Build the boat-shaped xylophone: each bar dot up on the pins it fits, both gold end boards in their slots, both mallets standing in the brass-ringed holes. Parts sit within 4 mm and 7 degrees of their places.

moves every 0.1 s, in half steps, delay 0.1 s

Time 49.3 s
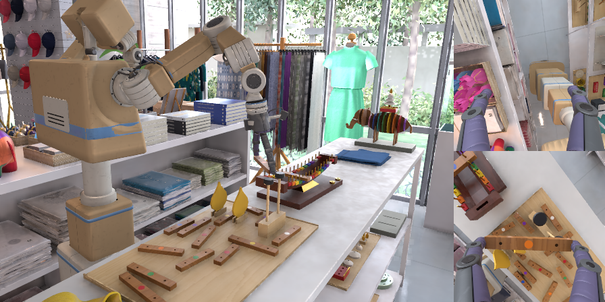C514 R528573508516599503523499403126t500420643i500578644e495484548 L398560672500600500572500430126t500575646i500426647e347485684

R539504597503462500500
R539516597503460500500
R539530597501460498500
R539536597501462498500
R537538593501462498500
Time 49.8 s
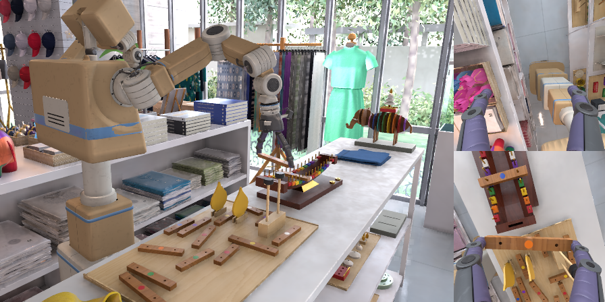C514 R539578534514599509555500417126t500420643i500578644e492489560 L398559672500600500572500430126t500575646i500426647e347485684

R534542585501466498500t500518506i500476507e509532515
R529544571501472498500e511532509
R519538547501480498500e513534506
R509534523501490498500
R502518507501496498500
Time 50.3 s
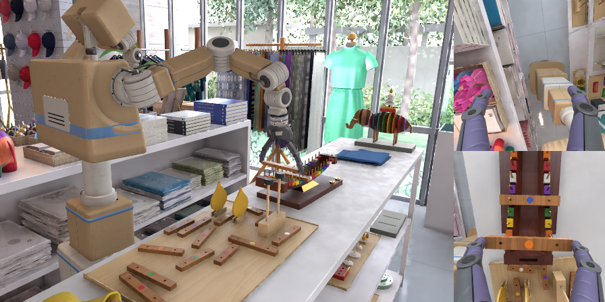C514 R547590552511599512575500434126t500420643i500578644e494498564 L399559672500600500572500430126t500575646i500426647e347485684

R497504500
hold
hold
hold
R498500496
R498502496
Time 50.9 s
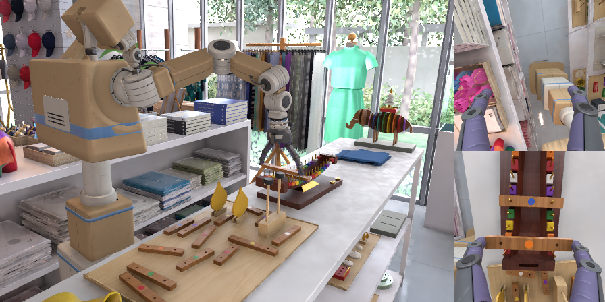C514 R548592553511599513575500434126t500420643i500578644e495500565 L398559672500600500572500430126t500575646i500426647e347485684

R498504496
R497502497
R497502500
R497502500
R497504500
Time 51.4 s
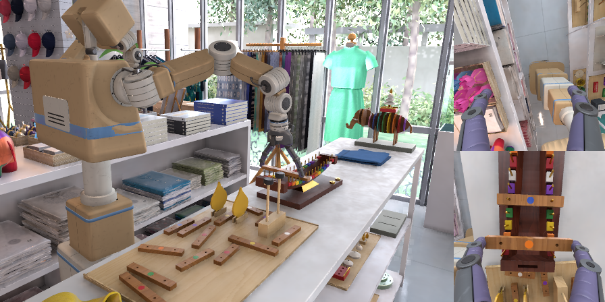C514 R548593552511599513575500434126t500420643i500578644e496501564 L398559672500600500572500430126t500575646i500426647e347485684

R497504497
R497506497
R497508497
R497508500
R497508500
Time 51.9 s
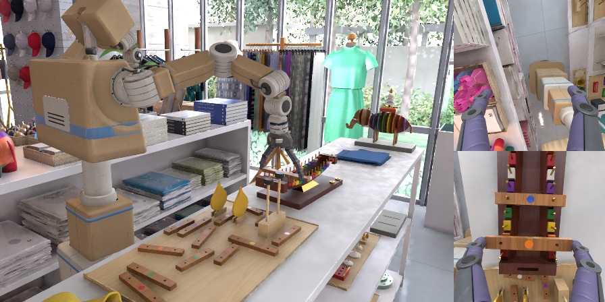C514 R548595552511599513575500434126t500420643i500578644e496503565 L398559672500600500572500430126t500575646i500426647e347485684

R497508500
R497508500
R497508497
R497504497
hold
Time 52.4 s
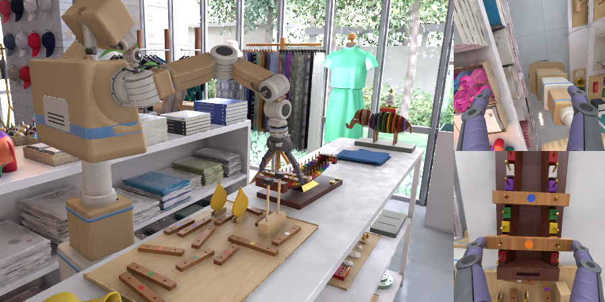C514 R548598552511599513575500434126t500420643i500578644e497505565 L398560672500600500572500430126t500575646i500426647e347485684

hold
R497498500t500509504i500487505
R497500500t500501500i500499500
Rt500498499i500502499
R497494497t500496498i500503498
R498480499t500492494i500508495
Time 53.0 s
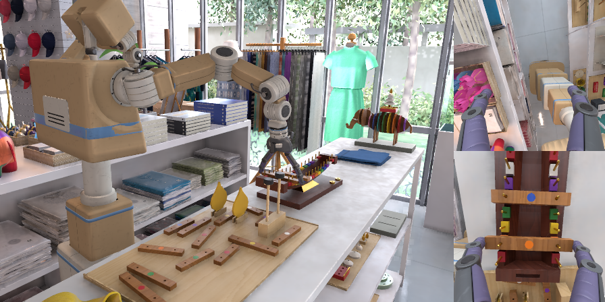C514 R548599553511599513575500434126t500419642i500580643e497505565 L398560672500600500572500430126t500575646i500426647e347485684

R497466497i500508494
R492448494500502500500t500496497i500505497
R486438489500506500500
R473456473497514503500t500501501
R464484462497518503500i500499500
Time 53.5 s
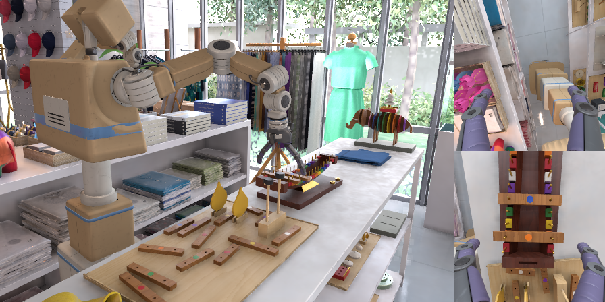C514 R547590551512599513574500433126t500411637i500588638e494499565 L399559672500600500572500430126t500575646i500426647e347485684

R465500464497518503500e493492502
R475504474497512503500
R486502486
R494500495499502502500
hold
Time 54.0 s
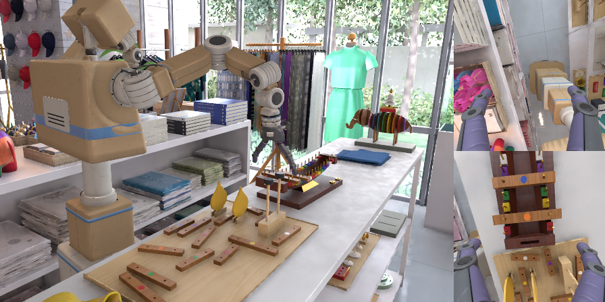C514 R540589544511599509565500424126t500412638i500587639e493497566 L398559672500600500572500430126t500575646i500426647e347485684

hold
R489486488500506500500t500505504i500495504
R478474477499512502500t500511507i500489507
R464458462497518503500t500512507i500489507
R454450449496524505500t500502500i500497501
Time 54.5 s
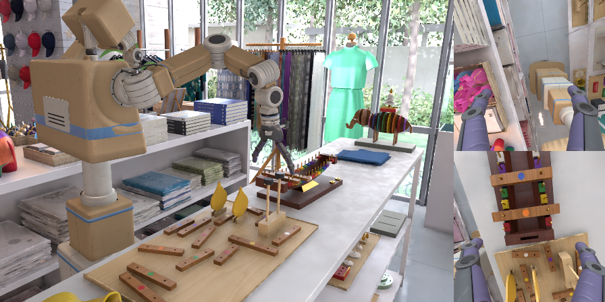C514 R539587543510599509563500422126t500415640i500585640e492495566 L399560672500600500572500430126t500575646i500426647e347485684

R443446437496530505500t500505502i500491503
R436454429496534507500t500499500i500496502
R433480427496536507500t500501501i500499501e498478483
R433508424495538509500t500501501i500499501
R434530422497538510500t500503502i500500501
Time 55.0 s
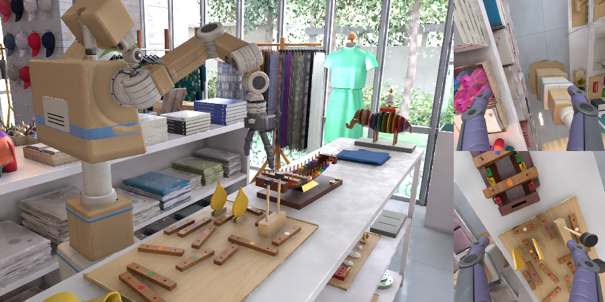C514 R524576526508600504539500408126t500423645i500574646e488487563 L398559672500600500572500430126t500575646i500426647e347485684

R434540422497538510500
R435544425498538509500
R432546426498538509500i500499500
R433546424498536509500
R433546424499536507500
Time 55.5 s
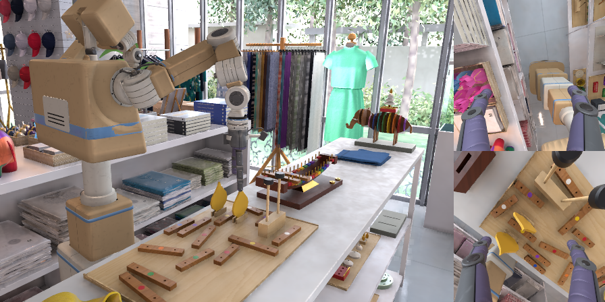C514 R507587506500600501505501400126t500426646i500574647e498492552 L398560672500600500572500430126t500575646i500426647e347485684

R435546425499536507500e536532413
R433546427501536508500
R441546436501532508500
R451548446501526506500
R467544465500518503500
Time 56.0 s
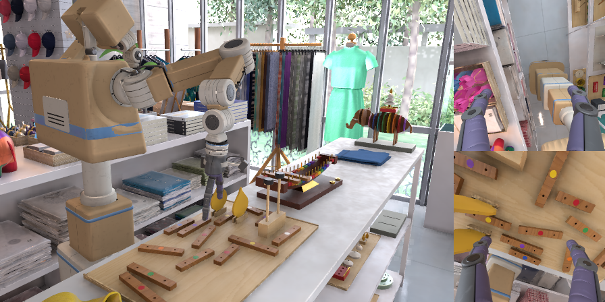C514 R490600487493600503473501404126t500426647i500573647e507502529 L398559672500600500572500430126t500575646i500426647e347485684

R481534482
R491518492
hold
hold
R497496500500502500500
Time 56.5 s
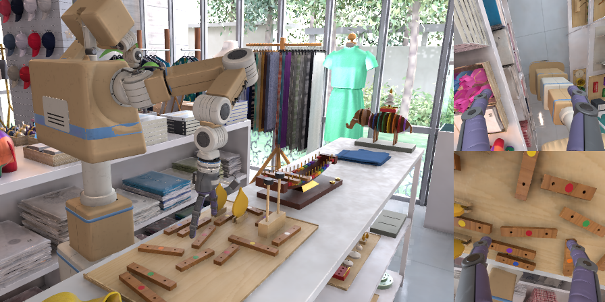C514 R485608482492600503465500406126t500426647i500573647e509508520 L399560672500600500572500430126t500575646i500426647e347485684

hold
hold
R499510502
R499524502
R498532499
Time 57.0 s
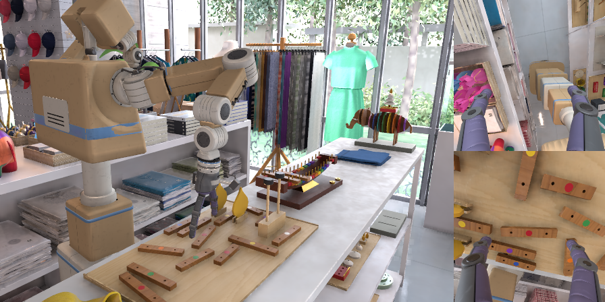C514 R486609482492600504464500407126t500426647i500573647e509508519 L399559672500600500572500430126t500575646i500426647e347485684

R497534500
R497530500
R497520500
R497510500
hold
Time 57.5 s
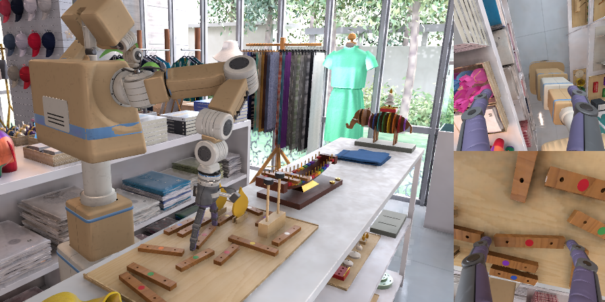C514 R486617482492600504464500407126t500426647i500573647e510513517 L399559672500600500572500430126t500575646i500426647e347485684

R497498500
Rt500500499
Rt500505499i500495500
hold
Rt500505500i500495500
Rt500505500i500494500
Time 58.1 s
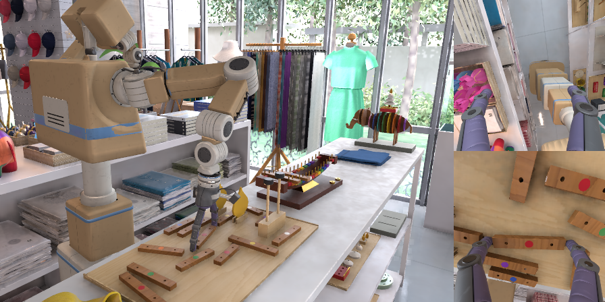C514 R486618482492600503464500407124t500430646i500571646e510513516 L399559672500600500572500430126t500575646i500426647e347485684

Ri500493501
Rt500504501i500493501
Rt500502502i500493502
Rt500509503i500483504
Rt500516503i500474504
Rt500518503i500472504
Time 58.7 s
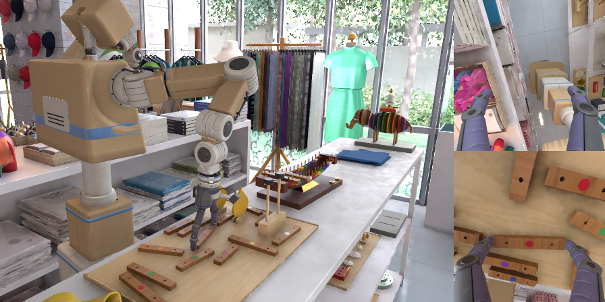C514 R486618482492600503464500407118t500433646i500567646e510513516 L398559672500600500572500430126t500575646i500426647e347485684

R497496500i500471503
R497482500
R499462502
R504436511500496500500t500518503
R511418525500490500500
R523412545500482500500
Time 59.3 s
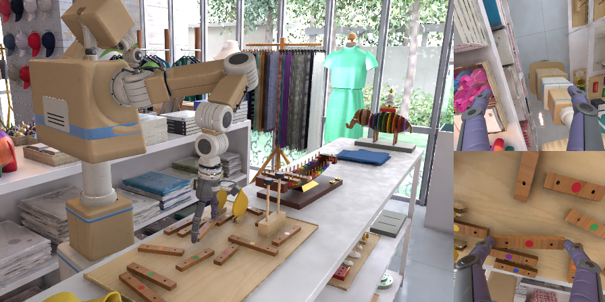C514 R486611483492600503465500406116t500433647i500566647e509509520 L399559672500600500572500430126t500575646i500426647e347485684

R534414562500474500500
R541418573500468500500
R543428580500466500500
R548444584502462501500e448460600
R551460589502460501500e447474589
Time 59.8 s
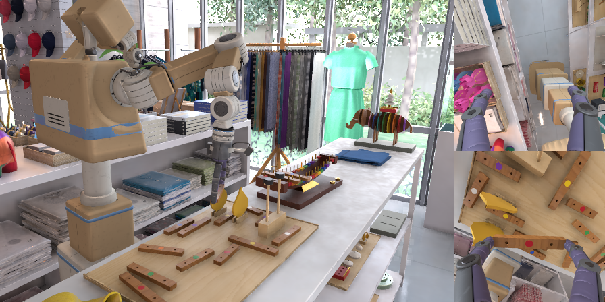C514 R496590499492600501488500401116t500433647i500566647e502495546 L399560672500600500572500430126t500575646i500426647e347485684

R551470586502462501500e452486577
R544476578500466500500e457492561
R533482558501474498500
R522486539501482498500
R509492520
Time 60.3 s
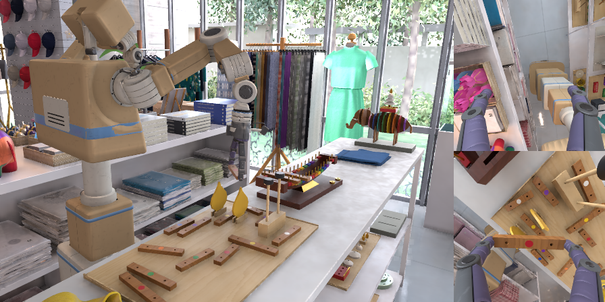C514 R508582520491600498520499402116t500433647i500566647e490490564 L398560672500600500572500430126t500575646i500426647e347485684

hold
R498498499
hold
hold
hold
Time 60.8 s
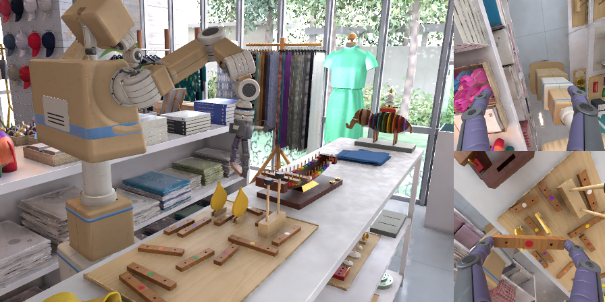C514 R510582523492600498523500403116t500433647i500566647e489490566 L398559672500600500572500430126t500575646i500426647e347485684

hold
R498498499
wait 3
B504500500
B512500500
R500498500 B520500500
B527500500
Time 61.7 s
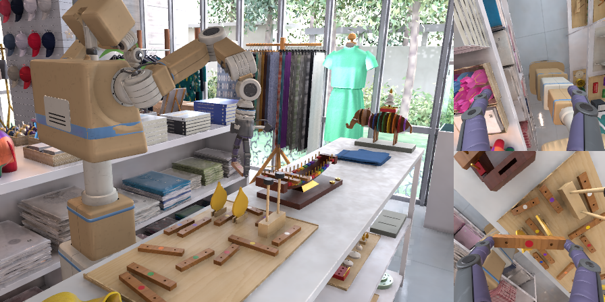C514 R512582524492600498523500403116t500433647i500566647e490490567 L400559674500600500572500430126t500575646i500426647e348485686

B534500500
B539501499
B541501499
B541500500
B541500500
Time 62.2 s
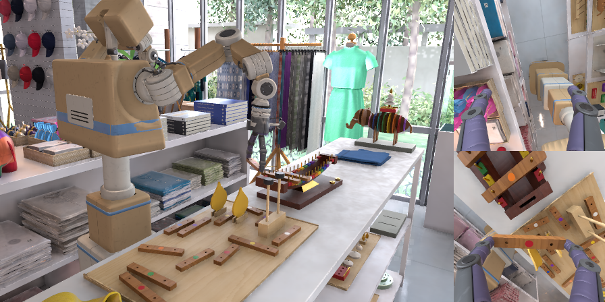C514 R525582538492600498523500403116t500433647i500566647e502490580 L414560688500600500572500430126t500575646i500426647e361485699

B537500499
B531500499
B525500500
B518500500
B510500500
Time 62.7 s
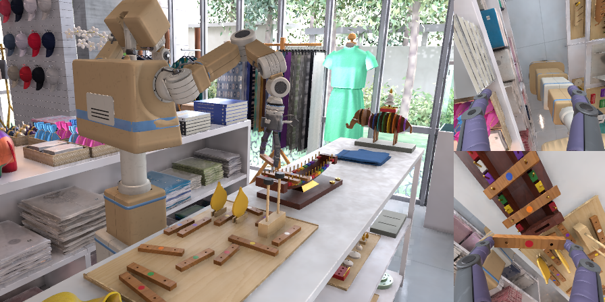C514 R537582550492600498523500403116t500433647i500566647e515490592 L426560700500600500572500430126t500575646i500426647e373485712

hold
hold
hold
hold
hold
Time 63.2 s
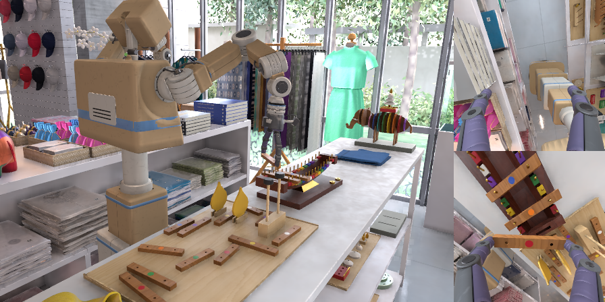C514 R538582551492600498523500403116t500433647i500566647e517490594 L426559700500600500572500430126t500575646i500426647e375485713

hold
hold
hold
R510496510500494500500
R526494524500486500500
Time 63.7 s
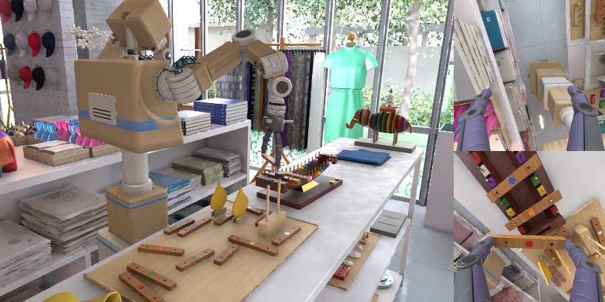C514 R538582551492600498523500403116t500433647i500566647e517490594 L427560701500600500572500430126t500575646i500426647e375485713

R545496540500476500500
R559500551500470500500
R571506561502464501500
R577514567502462501500
R577522567500462500500
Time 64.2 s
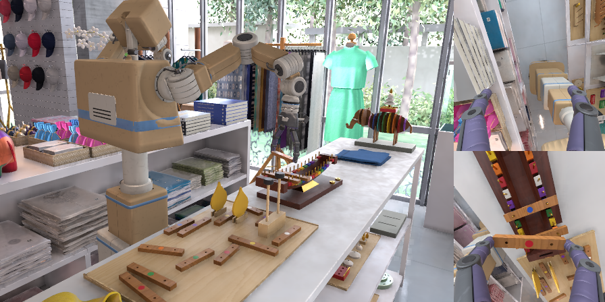C514 R553583564491599495547500412116t500433647i500566647e517493596 L427560701500600500572500430126t500575646i500426647e375485713

R577526567501462498500
R571530561503464500500
R562534554503468500500
R543536536501478498500
R523532519501488498500
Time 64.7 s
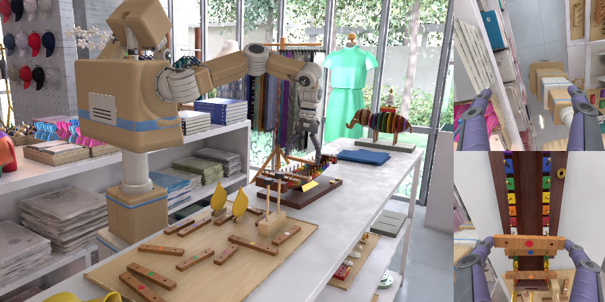C514 R572591580491599493572501431116t500433647i500566647e525502591 L427560701500600500572500430126t500575646i500426647e375485713

R508518506
hold
hold
R496496499
R496498499
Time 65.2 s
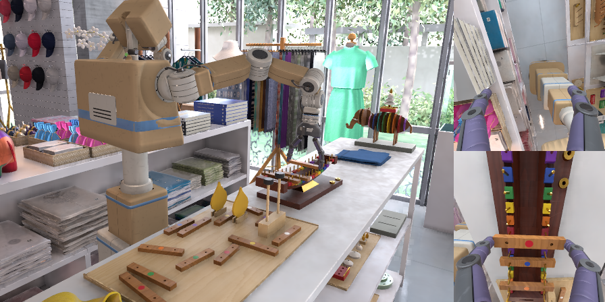C514 R574595581492599493574501433116t500433647i500566647e527507589 L427559701500600500572500430126t500575646i500426647e375485713

R494500501500498497500
R492502504
R492504504
R494504501
R496504499
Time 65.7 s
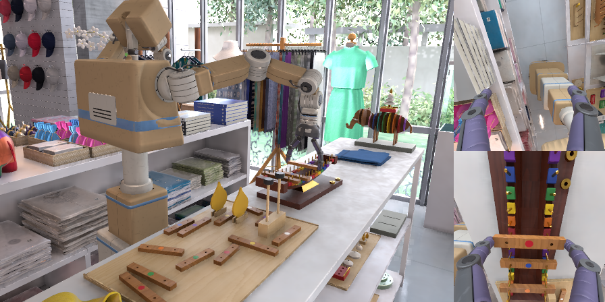C514 R573596582493599492575500434116t500433647i500566647e526507591 L427560701500600500572500430126t500575646i500426647e375485713

R496504499
R496504499
R497504500
R498506499
R497508497
